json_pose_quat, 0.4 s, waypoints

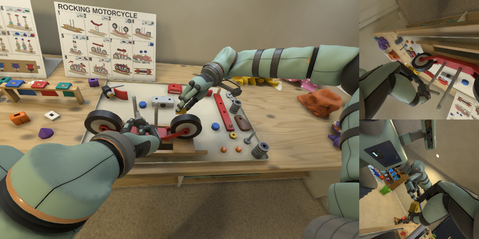R 476 -187 192, -20 63 -75, -34 67 66, 12, tips 12 22 105, 13 56 105, 6 38 53. L 454 -74 198, 95 -13 -28, 24 89 40, 10, tips 13 -23 104, 14 -54 105, 5 -38 53. Base. Head -25 31. Camera 236 -39 454, 58 -36 -73, -39 -91 13
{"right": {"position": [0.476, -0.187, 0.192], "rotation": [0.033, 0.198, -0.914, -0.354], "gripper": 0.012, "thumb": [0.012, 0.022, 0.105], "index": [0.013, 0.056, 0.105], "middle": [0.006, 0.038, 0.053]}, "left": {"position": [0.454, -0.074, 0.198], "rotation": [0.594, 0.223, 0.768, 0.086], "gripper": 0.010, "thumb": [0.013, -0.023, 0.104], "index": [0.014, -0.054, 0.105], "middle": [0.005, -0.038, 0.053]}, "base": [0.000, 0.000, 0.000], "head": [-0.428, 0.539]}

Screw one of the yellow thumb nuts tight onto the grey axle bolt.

{"right": {"position": [0.507, -0.263, 0.186], "rotation": [0.203, 0.063, -0.892, -0.400], "gripper": 0.000, "thumb": [0.013, 0.036, 0.101], "index": [0.015, 0.042, 0.101]}, "left": {"position": [0.410, -0.140, 0.131], "rotation": [0.668, 0.344, 0.642, 0.152], "gripper": 0.000, "thumb": [0.015, -0.037, 0.100], "index": [0.015, -0.041, 0.102], "middle": [0.005, -0.038, 0.052]}, "head": [-0.426, 0.539]}
